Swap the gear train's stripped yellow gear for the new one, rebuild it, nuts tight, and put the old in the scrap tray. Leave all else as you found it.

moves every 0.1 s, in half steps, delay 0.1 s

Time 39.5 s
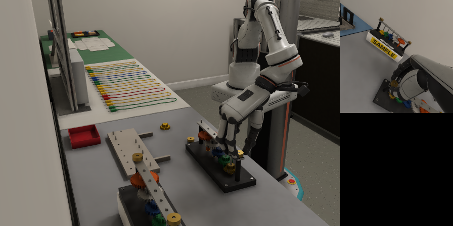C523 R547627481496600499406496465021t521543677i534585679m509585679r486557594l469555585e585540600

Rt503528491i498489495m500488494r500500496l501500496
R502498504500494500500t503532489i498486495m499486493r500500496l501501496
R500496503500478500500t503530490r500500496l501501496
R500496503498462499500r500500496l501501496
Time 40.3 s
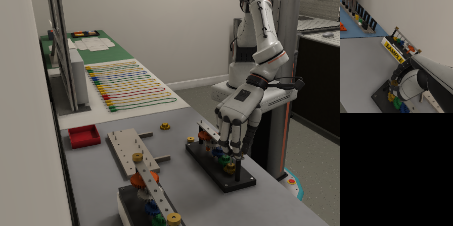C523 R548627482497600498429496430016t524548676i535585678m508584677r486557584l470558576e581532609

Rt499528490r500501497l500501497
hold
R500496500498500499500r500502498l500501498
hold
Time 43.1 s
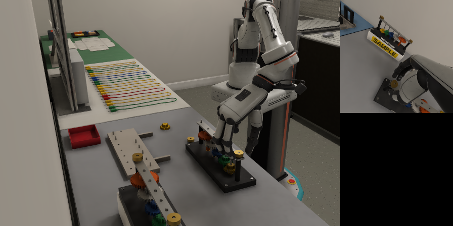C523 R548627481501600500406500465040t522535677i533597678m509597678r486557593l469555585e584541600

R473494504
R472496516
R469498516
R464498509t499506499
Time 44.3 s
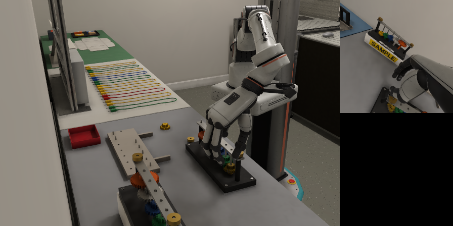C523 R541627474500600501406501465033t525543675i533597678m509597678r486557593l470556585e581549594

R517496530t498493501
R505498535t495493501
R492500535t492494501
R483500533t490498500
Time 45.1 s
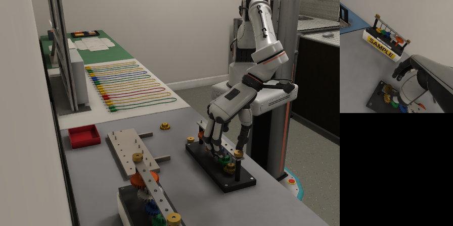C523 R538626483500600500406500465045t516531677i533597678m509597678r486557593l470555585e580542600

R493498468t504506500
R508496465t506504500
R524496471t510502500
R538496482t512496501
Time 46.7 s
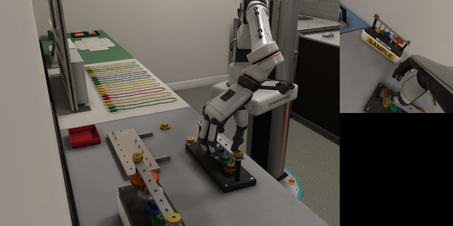C523 R536626481501600501406501465044t513532677i533597678m509597678r486557593l470555585e579544598

R524496471t511504500
R538496482t512498501
R540496502t508494502
R534500518t505490502
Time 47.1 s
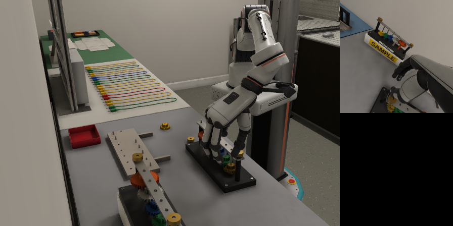C523 R540626474500600500406500465030t523546674i533597678m509597678r486557593l470555585e581549594

R520502529t501489502
R508500535t496490502
R512500530t493492501
R522500523t491496500
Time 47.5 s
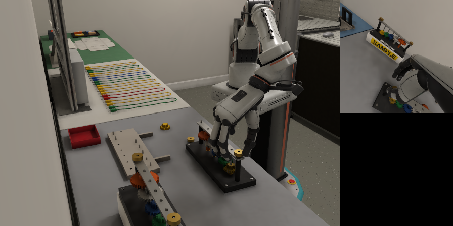C523 R544626479500600500406500465043t529533677i533597678m509597678r486557593l470555585e583542599

R523500513t494500500
Rt498503500
Rt500504500
hold
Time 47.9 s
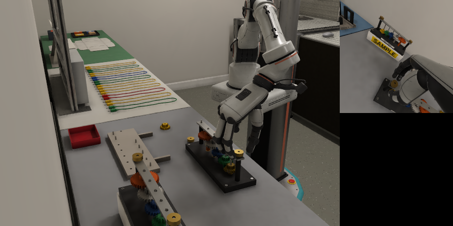C523 R548626481500600500406500465043t521533677i533597678m509597678r486557593l470555585e584541600

hold
R493496499
R481494498
R475496505
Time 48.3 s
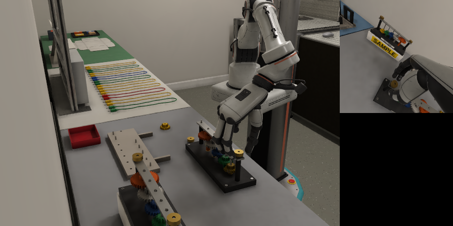C523 R547626481500600500406500465041t521535677i533597678m509597678r486557593l470555585e584542600

R473496517
R469496516
R464496506t499505499
R465498492t500508498
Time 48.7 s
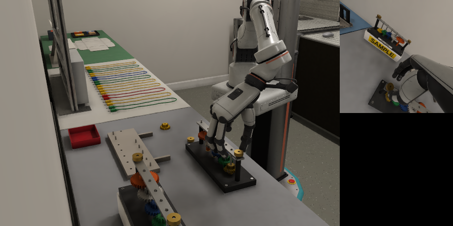C523 R541626483500600500406501465047t520529678i533597678m509597678r486557593l470555585e581541601

R473498476t503510498
R489496466t506510498
R508496462t508507499
R526498472t508501501
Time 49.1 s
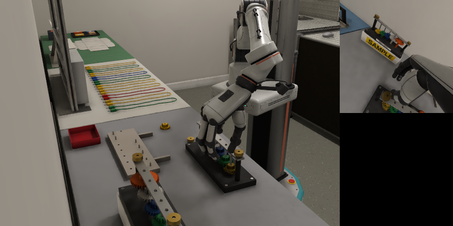C523 R535626478501600501406501465034t517542675i533597678m509597678r486557593l470555585e579548595

R535498485t505497501
R536496504t501494502
R534498518t499490502
R520498529t497490502
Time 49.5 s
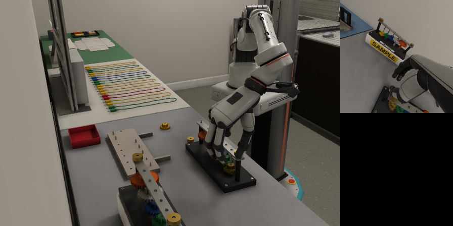C523 R541626475500600500406500465032t526544675i533597678m509597678r486557593l470555585e581549594

R505500535t494490502
R494500536t492492501
R483500533t492497500
R472498521t493502499
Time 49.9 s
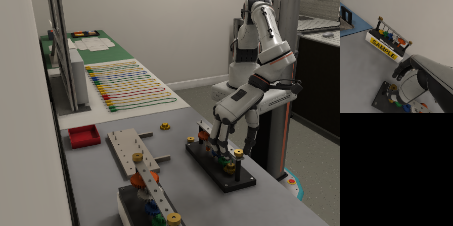C523 R544626481500600500406500465047t523529678i533597678m509597678r486557593l470555585e582541600

R466496511t497505499
R469498493t499506499
R476498475t502507499
R491498467t504507500
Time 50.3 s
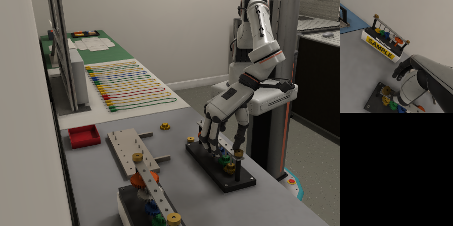C523 R537626482501600500406501465045t514531677i533597678m509597678r486557593l470555585e579543598

R505496465t508507500
R524496471t511503501
R539496480t513498501
R540498502t509494501
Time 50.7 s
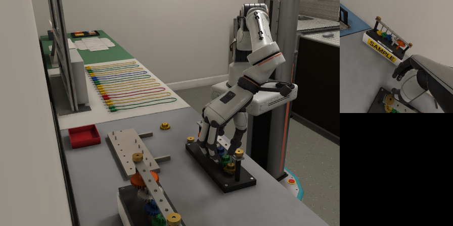C523 R538625475500600501406501465032t520544675i533597678m509597678r486557593l470555585e580550594

R536502519t505490502
R522502531t501489502
R506500533t496491502
R493498533t494495501
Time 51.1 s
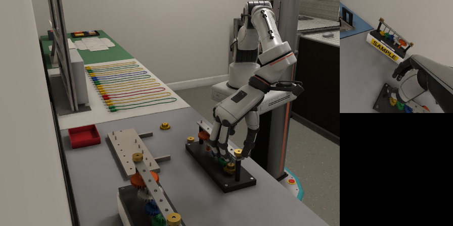C523 R544626478500600500406500465041t529535677i533597678m509597678r486557593l470555585e583544598

R485498531t493499500
R474498522t492502499
R466496511t494505499
R468498492t498507499
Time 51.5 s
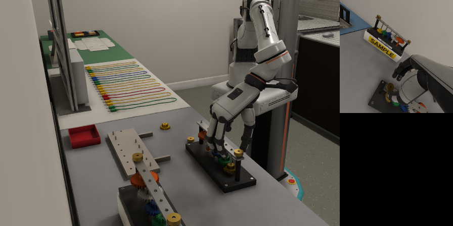C523 R540626483500600500406500465047t519529677i533597678m509597678r486557593l470555585e581540601

R476498475t501508499
R493498468t503506499
R507498467t505504500
R524498473t508500501
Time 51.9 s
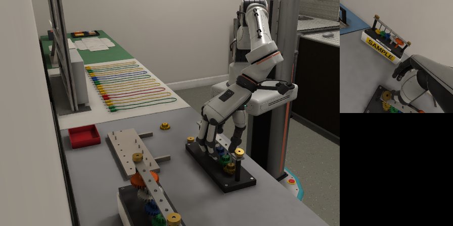C523 R536626478501600501406501465036t515540675i533597678m509597678r486557593l470555585e579548595

R535498485t506496501
R539498503t504494501
R533500519t501492501
R517496530t499494501
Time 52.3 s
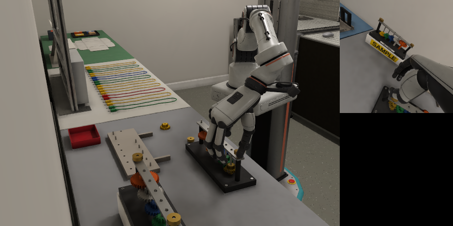C523 R543626475500600500406500465037t525539676i533597678m509597678r486557593l470555585e582548595

R506496533t498496501
R510498529t496498500
R522500521
R522500511t498502499
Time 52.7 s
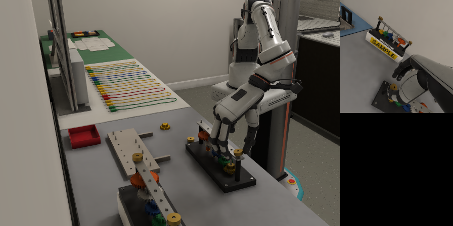C523 R545626481500600500406500465043t523533677i533597678m509597678r486557593l470555585e583541600

R511498506t499502500
hold
Rt500501500
Rt500502500i500499500m500499500
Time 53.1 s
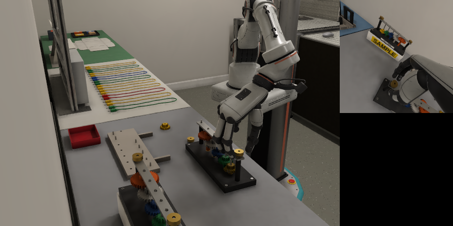C523 R548626482500600500406500465041t521535677i533597678m509597678r486557593l470555585e584541600

Rt500505500i500496500m500495500
R502498501t500505500
Rt500505500i500496500m500495500
R500498503t500505500i500496500m500495500
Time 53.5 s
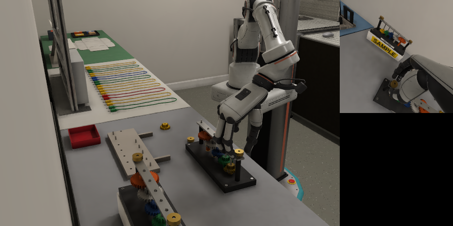C523 R548626481500600500406500465033t521539677i533593678m509593678r486557593l470555585e584541600

Rt500504500i500496500m500495500
Rt500504500i500496500m500495500
Rt500504500i500496500m500495500
Rt499500500i500496500m500501500
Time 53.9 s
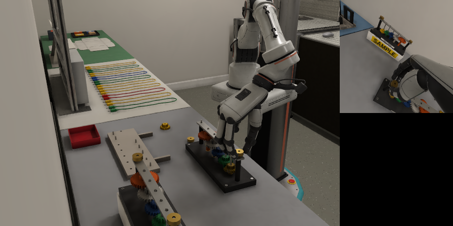C523 R548626481500600500406500465022t522544677i533588678m509587678r486557593l470555585e584541600

Ri500495500
Ri500495500m500501499
Rt501506499i500499500m500497499
Rt501510498i499498499m500494499r500501496l500500497
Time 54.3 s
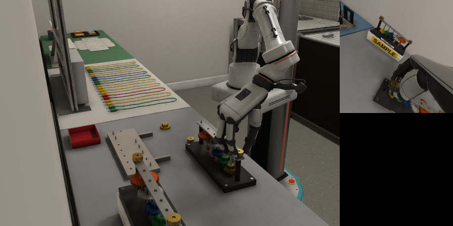C523 R548626481500600500406500465021t521544677i534584678m509589678r486557593l470555585e584541600

Rt501508498m500495499r500500496l501500496
Rt501508497i499496498r500500496l501501496
Rt501510497m499495498r500500496l501501496
R500498503500498500500i499495498r500500496
